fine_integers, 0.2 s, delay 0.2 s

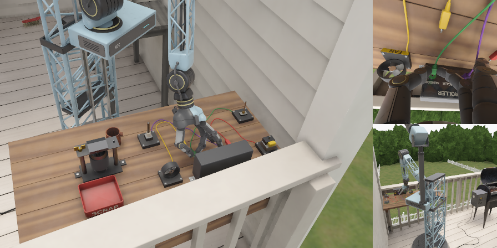R 662 -237 926, 40 -21 -89, 47 88 0, 9, tips 0 -19 175, 30 103 173, 0 14 176, -30 95 177. Camera 1028 -1056 1937, -32 64 -70, 86 51 7
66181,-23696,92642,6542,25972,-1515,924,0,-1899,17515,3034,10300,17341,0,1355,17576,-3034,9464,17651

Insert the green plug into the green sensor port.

67191,-24522,92676,6525,25970,-1503,48,0,-568,16989,3034,10726,17070,0,-531,16765,-3034,9376,17620
